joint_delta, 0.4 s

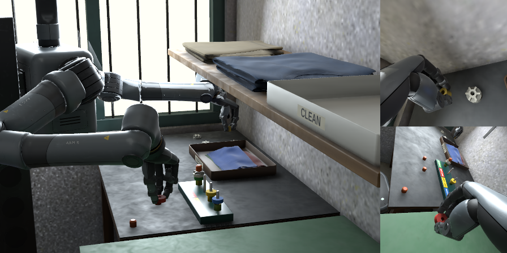R joints -67 26 61 123 -74 85 102, 141 -457 135, 0 -2 -100, 81 59 -1, 19, tips 17 28 123, 25 62 124, 6 64 124, -14 43 56. L joints 58 26 -46 54 29 -60 49, 791 190 60, 4 1 -100, -98 -19 -4, 9, tips 16 -30 124, 24 -55 125, 6 -57 125, -13 -42 57. Torso joints 562. Base. Camera -444 -1588 633, 49 83 -26, 86 -51 -1

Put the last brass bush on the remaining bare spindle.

R500500499500499500500485t502519495i499491497m500490496r500500500 L422570503716486433527491t504477492i499511495m500509495r500501500 B500500500
